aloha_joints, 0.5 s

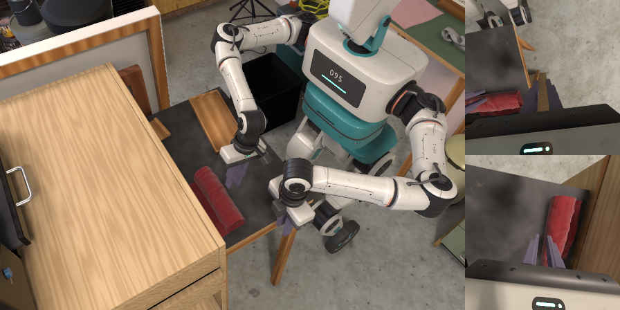R joints 103 9 -103 81 -87 80 -11, 526 -4 71, 21 -3 -98, 97 -12 21, 20. L joints 102 38 -92 84 -81 97 -142, 522 220 126, 0 0 -100, 13 99 0, 20. Torso joints 309. Base. Camera 906 488 1064, -36 -47 -81, -80 60 1
[1.783, 0.672, -1.604, 1.459, -1.416, 1.688, -2.473, 0.15, 1.804, 0.152, -1.790, 1.415, -1.523, 1.390, -0.191, 0.15, 0.309, 0.000, 0.000, 0.000]

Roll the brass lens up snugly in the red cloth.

[1.782, 0.672, -1.604, 1.459, -1.416, 1.688, -2.473, 0.15, 1.755, 0.144, -1.818, 1.396, -1.561, 1.348, -0.192, 0.15, 0.310, 0.000, 0.000, 0.000]
